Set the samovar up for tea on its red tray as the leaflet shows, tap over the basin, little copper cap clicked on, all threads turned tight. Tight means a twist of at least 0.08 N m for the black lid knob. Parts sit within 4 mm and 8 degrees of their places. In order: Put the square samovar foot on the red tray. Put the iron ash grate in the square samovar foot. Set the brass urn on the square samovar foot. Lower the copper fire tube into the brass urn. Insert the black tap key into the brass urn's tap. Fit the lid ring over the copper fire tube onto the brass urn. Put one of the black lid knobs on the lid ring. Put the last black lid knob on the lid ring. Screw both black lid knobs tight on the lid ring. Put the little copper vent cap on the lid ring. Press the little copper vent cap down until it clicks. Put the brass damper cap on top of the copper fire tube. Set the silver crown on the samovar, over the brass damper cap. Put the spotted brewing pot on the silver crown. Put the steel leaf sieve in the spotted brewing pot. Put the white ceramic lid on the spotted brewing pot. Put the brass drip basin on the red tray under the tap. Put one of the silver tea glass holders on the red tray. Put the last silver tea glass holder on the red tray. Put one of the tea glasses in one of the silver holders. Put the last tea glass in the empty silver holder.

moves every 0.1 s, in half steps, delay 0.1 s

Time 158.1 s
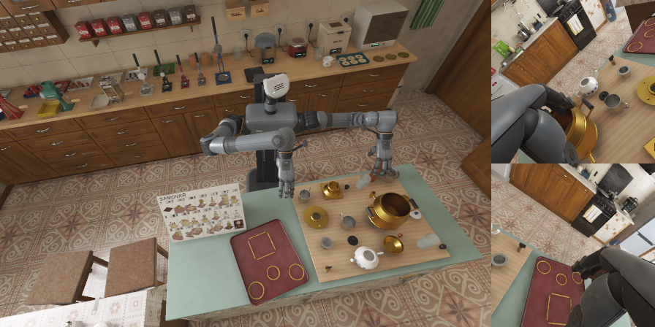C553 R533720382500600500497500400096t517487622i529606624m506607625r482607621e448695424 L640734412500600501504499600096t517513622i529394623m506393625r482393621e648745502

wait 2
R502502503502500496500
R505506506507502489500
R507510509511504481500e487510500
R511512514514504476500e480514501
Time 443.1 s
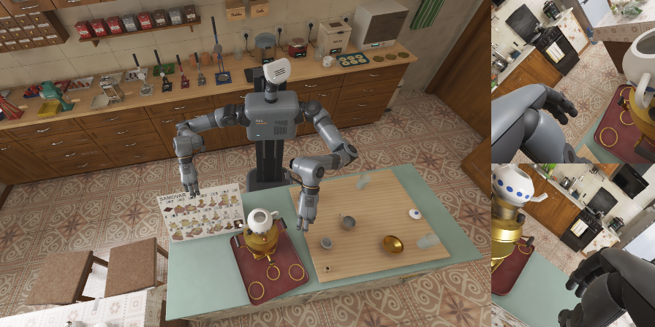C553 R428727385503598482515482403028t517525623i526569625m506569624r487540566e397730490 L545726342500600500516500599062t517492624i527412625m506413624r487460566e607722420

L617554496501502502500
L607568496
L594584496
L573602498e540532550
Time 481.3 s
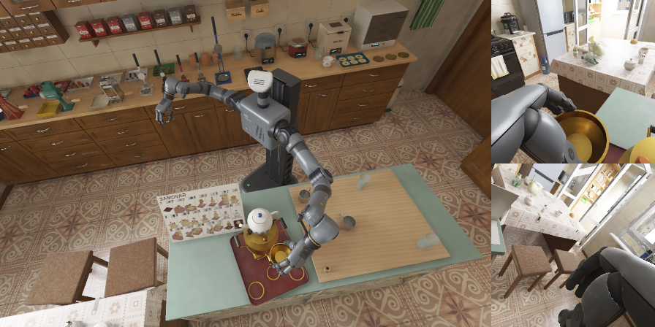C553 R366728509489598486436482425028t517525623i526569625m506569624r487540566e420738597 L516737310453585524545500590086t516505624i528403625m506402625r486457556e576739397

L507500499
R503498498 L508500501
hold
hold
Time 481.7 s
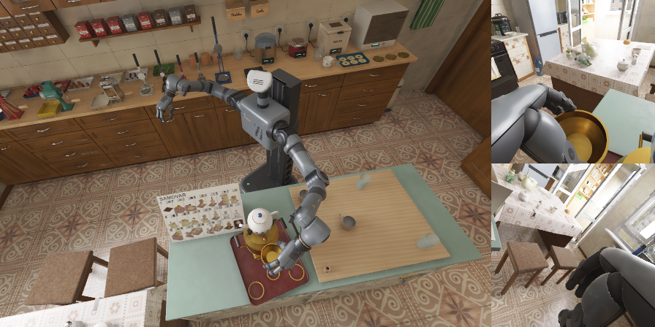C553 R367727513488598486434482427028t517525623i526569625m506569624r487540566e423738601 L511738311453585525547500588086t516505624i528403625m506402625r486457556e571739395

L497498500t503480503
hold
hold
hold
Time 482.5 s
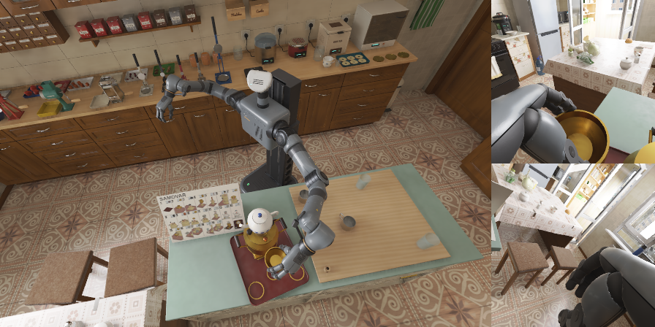C553 R366727513488598486434482427028t517525623i526569625m506569624r487540566e423738601 L515743307453585525547500588086t518505624i528403625m506402625r486457556e570740395

L548598457
L537610466
L524618478500498500500
L511620488
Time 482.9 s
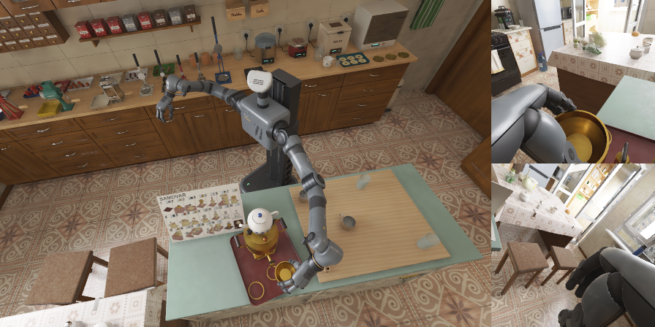C553 R366727513488598486434482427028t517525623i526569625m506569624r487540566e423738601 L525765298453585524546500589086t517505624i528403625m506402625r486457556e566743394

L505618496
L502608499
L500584500
L498556501
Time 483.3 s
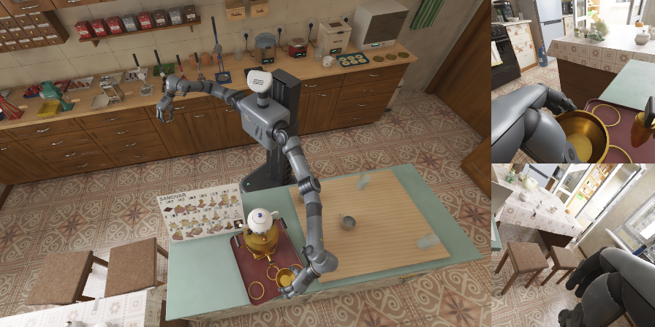C553 R366727513488598486434482427028t517525623i526569625m506569624r487540566e423738601 L526790297452585524546500589086t517505624i528403625m506402625r486457556e563752395

L501528502
R500500500
hold
hold
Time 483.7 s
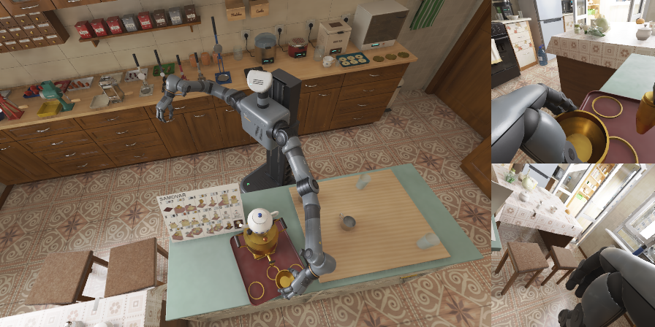C553 R366727512488598486434482427028t517525623i526569625m506569624r487540566e423738601 L526795297452585524545500589086t517505624i528403625m506402625r486457556e561754395

hold
L486500514
R500500503 L467504529499500498500e540534527
L457508539
L457506542498500501500
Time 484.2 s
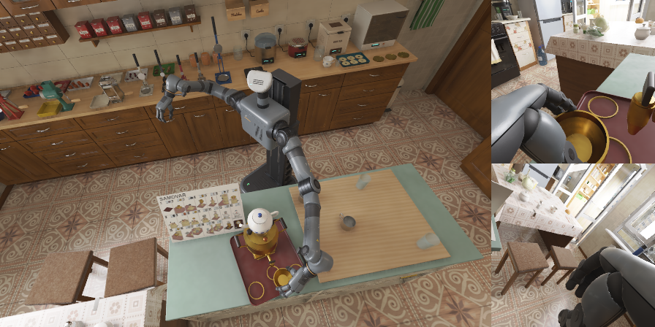C553 R366727512488598487434482427028t517525623i526569625m506569624r487540566e423738601 L523796300453585524545500589086t517505624i528403625m506402625r486457556e566758398

R500500500 L462504538
L467504532498500501500
L479502519
hold
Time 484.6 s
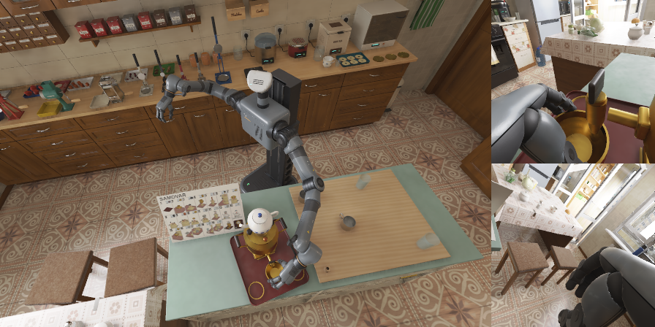C553 R366727513488598486434482427028t517525623i526569625m506569624r487540566e423738601 L514797308453585523545501589086t517505624i528403625m506402625r486457556e572764404

hold
Lt502481503i499513501m499511501
hold
hold
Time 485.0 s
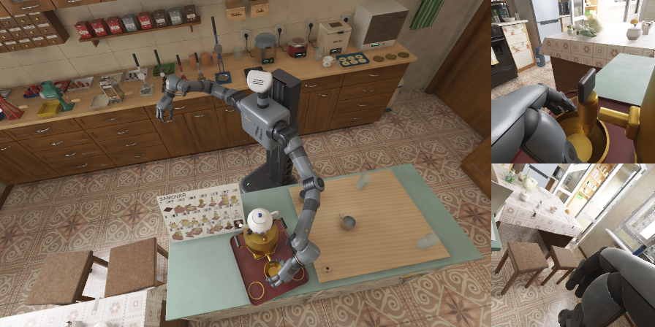C553 R366727513488598486434482427028t517525623i526569625m506569624r487540566e423738601 L513797309453585523545502589086t517506624i528404625m506402625r486457556e572765405

Lm499509500
hold
L503500500
hold
hold
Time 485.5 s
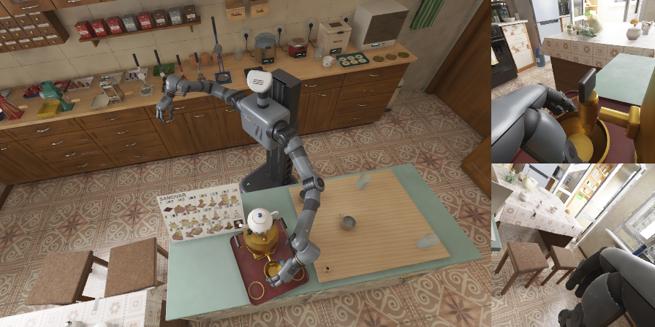C553 R366727513488598486434482427028t517525623i526569625m506569624r487540566e423738601 L513797309453585523545502589086t517506624i528404625m506403626r486457556e572765405

hold
L499506498499500496500
L497512500498500494500
L497512500
L498512501499500498500
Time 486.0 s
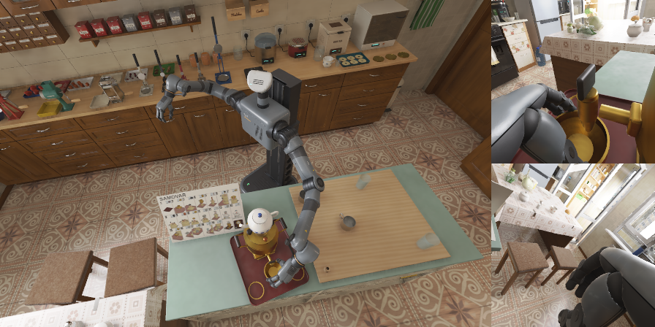C553 R366727513488598486434482427028t517525623i526569625m506569624r487540566e423738601 L513799309455586522545501589086t517506624i528404625m506403626r486457556e572765405

L500510500
L500508500
L500504500
hold
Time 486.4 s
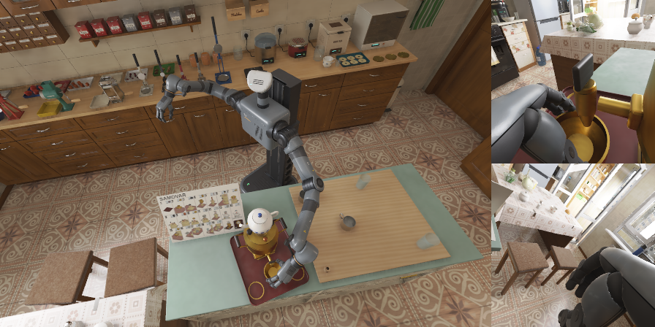C553 R366727513488598486434482427028t517525623i526569625m506569624r487540566e423738601 L513801309455587522546501589086t517506624i528404625m506403626r486457556e572766405

hold
Lt500490502i500506501m499505500
Lt499500500i500501500m500501500
L500498500t500501500i500499500m500499500
L502494499t500501500i500498500m500498500
L511482491t501500500i500498500m500498500
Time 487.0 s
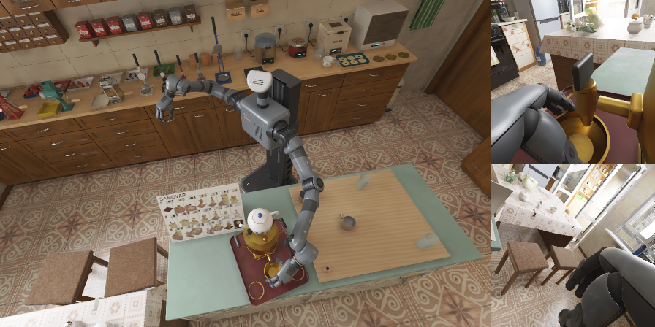C553 R366727513488598486434482427028t517525623i526569625m506569624r487540566e423738601 L513801309455587522545501589090t517509623i528403625m506402625r486457556e572766405

L522470480t500501499i500498500m500497500
L538474462t500504499i500495500m500494500r500502504
L551478449t500504499i501494499r500501505
L547456453m500496499r500501505
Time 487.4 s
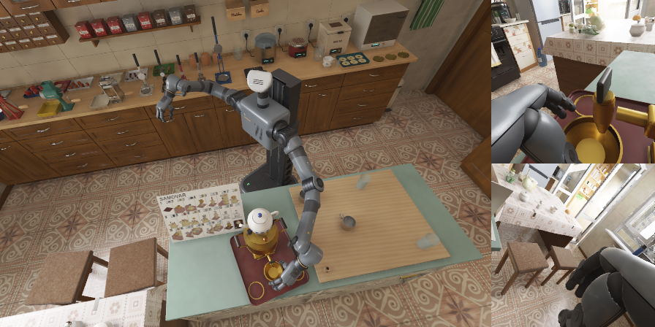C553 R366727513488598486434482427028t517525623i526569625m506569624r487540566e423738601 L518797304455587521545502589094t517510623i529399625m506398626r486457557e570762402

L533438468r500501506
L519474485r500501505
L506522495r500501504
L499532498r500501502
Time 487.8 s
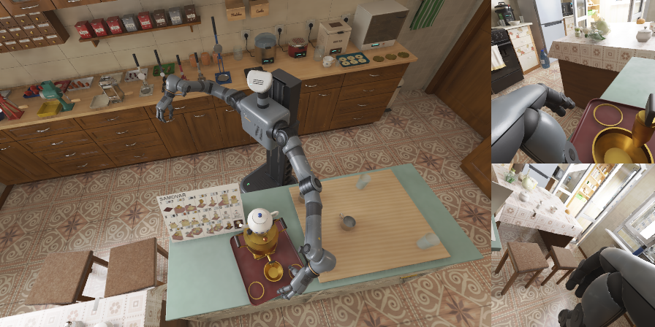C553 R366727513488598486434482427028t517525623i526569625m506569624r487540566e423738601 L525788297455587521545502589096t517513622i529395624m506394625r487459564e564753396

L499516498
Lr500500501
hold
hold
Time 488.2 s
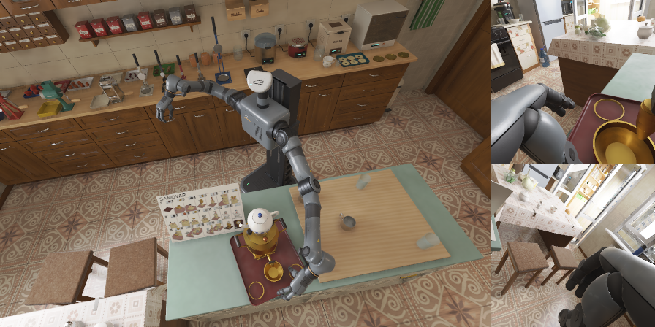C553 R366727513488598486434482427028t517525623i526569625m506569624r487540566e423738601 L525793296455587521545501589096t517513622i529395624m506394625r487460566e563754396

hold
hold
hold
L500500500
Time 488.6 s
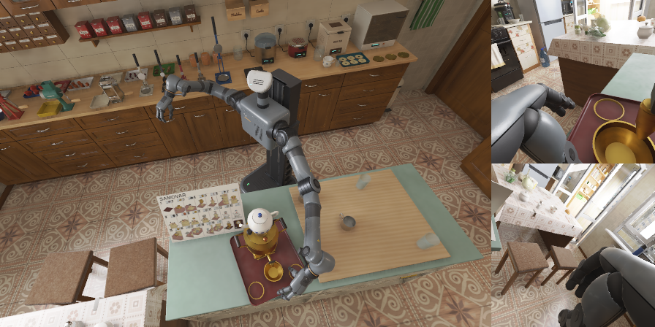C553 R366727513488598486434482427028t517525623i526569625m506569624r487540566e423738601 L525793296455587521545501589096t517513622i529395624m506394625r487460567e563754396

hold
hold
hold
R501492502e500494500 L500492500e503490500
R501480502e500480500 L500480500e503478500
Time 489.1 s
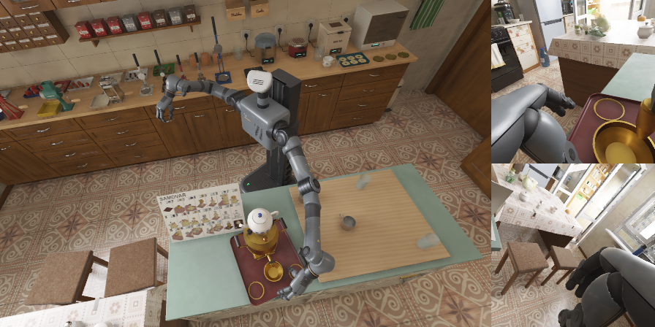C553 R366727513488598486434482427028t517525623i526569625m506569624r487540566e423738601 L525793296455587521545501589096t517513622i529395624m506394625r487460567e563754396

R500466500e500466500 L500466500e501466502
R500456500e499458498 L501454502e501460502
R500448500e499450498 L501446502e503454500
R500450500e499450498 L500450500e502454499
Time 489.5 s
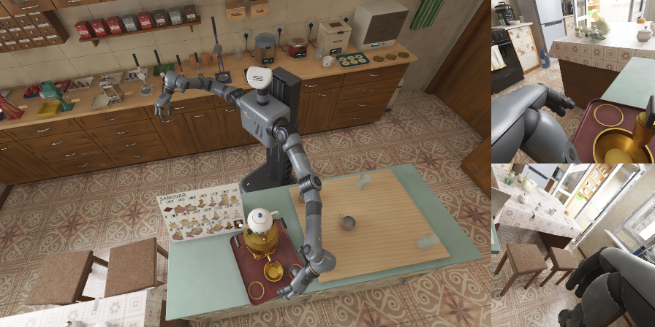C553 R366720513488598486434482427028t517525623i526569625m506569624r487540566e423731601 L525786296455587521545502589096t517513622i529395624m506394625r487460567e564747396

R500456500e500456500 L500456500e500458500
R500460500e500460500 L500458500e500460500
R500460500e500460500 L500458500e500458500
R500460500e500460500 L500460500e500458500
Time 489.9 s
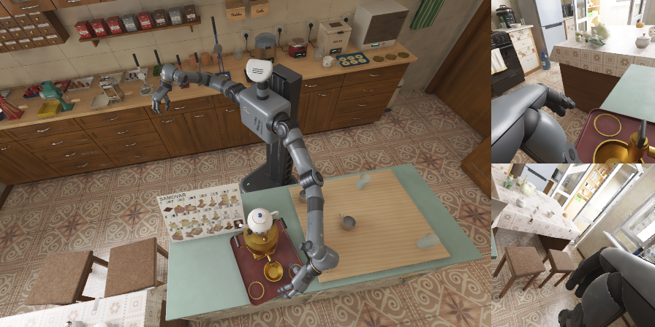C553 R366710513488598486434482427028t517525623i526569625m506569624r487540566e423721601 L525775296455587521545501589096t517513622i529395624m506394625r487460567e564738396

R500460500e500460500 L500460500e500460500
R500462500e500462500 L500462500e500462500
R500462500e500462500 L500462500e500462500
R500460503e500462500 L500462500e500460500
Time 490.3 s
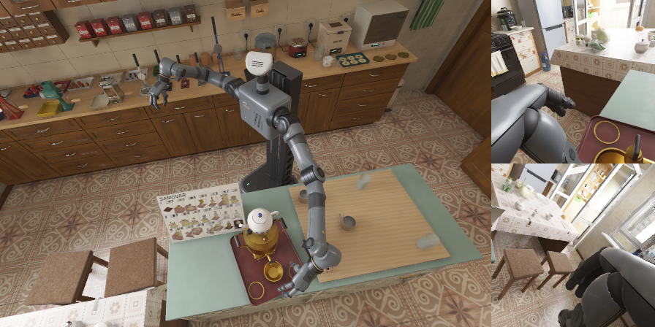C553 R366702513488598486434482427028t517525623i526569625m506569624r487540566e423712601 L525768296455587521545501589096t517513622i529395624m506394625r487460567e564729396

R500460503e500462500 L500460500e500460500
R500466500e501464502 L500466500e498462501
R500478500e504474502 L500478500e496468501
R500492500 L500492500
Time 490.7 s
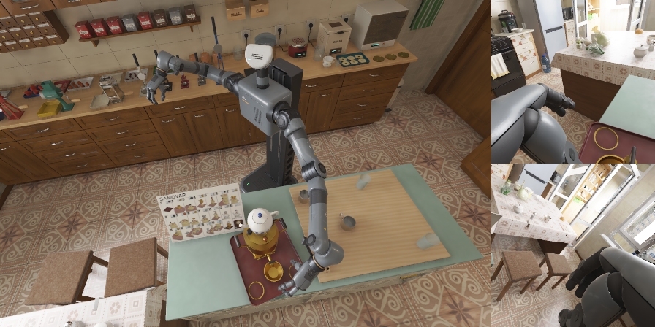C553 R366694513488598486434482427028t517525623i526569625m506569624r487540566e423704601 L525759296455587521545502589096t517513622i529395624m506394625r487460567e564720396

hold
hold
hold
hold
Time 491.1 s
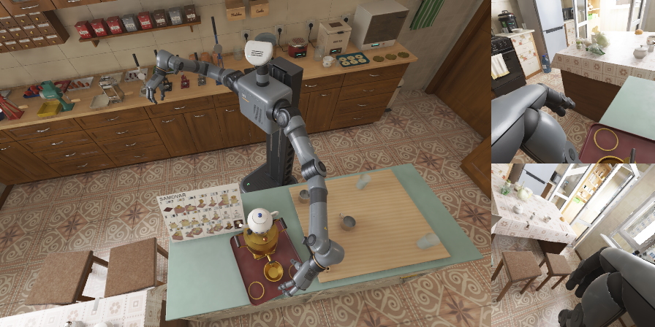C553 R366692513488598486434482427028t517525623i526569625m506569624r487540566e423703601 L525758296455587521545501589096t517513622i529395624m506394625r487460567e563718396

L501498502 B500500501
B500500507
B500500518
B500500530
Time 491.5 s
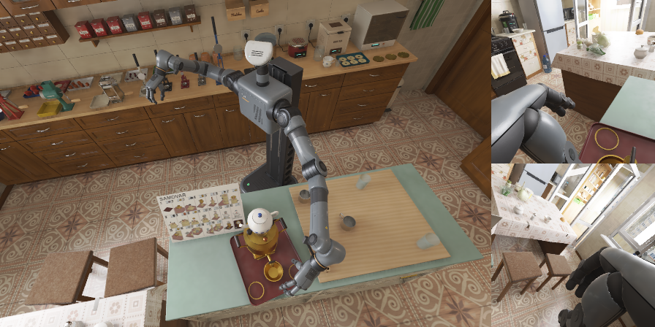C553 R366692511488598486435482426028t517525623i526569625m506569624r487540566e423703601 L528757297455587521544502590096t517513622i529395624m506394625r487460567e564718396

R502498496 L504500499 B500500542
B500500551
L504500499 B500500559
R502500499 L503500500 B500500565
